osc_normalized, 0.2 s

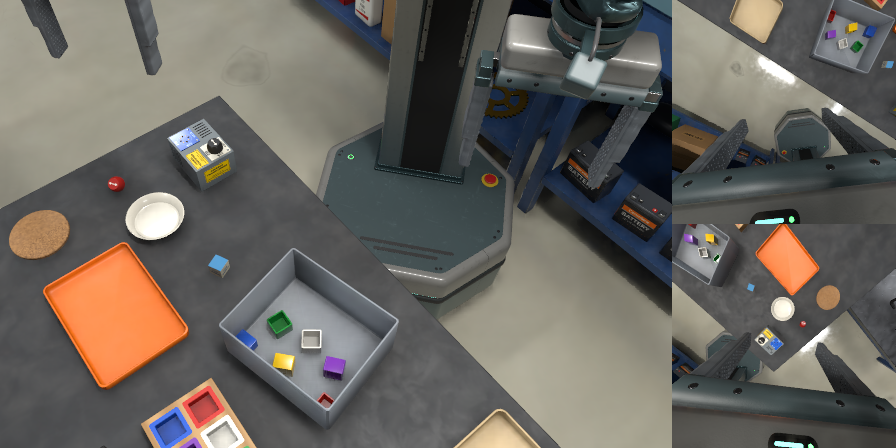R 544 -410 306, 2 0 -100, -2 -100 0, 112. L 593 101 292, 0 0 -100, 0 -100 0, 128. Camera 1052 -26 799, -55 -10 -83, -20 98 1

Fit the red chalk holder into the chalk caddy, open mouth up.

[0.144, 0.196, -0.106, -0.005, -0.057, -0.071, -0.56, 0.002, 0.001, -0.001, 0.000, 0.000, 0.000, -1.00]
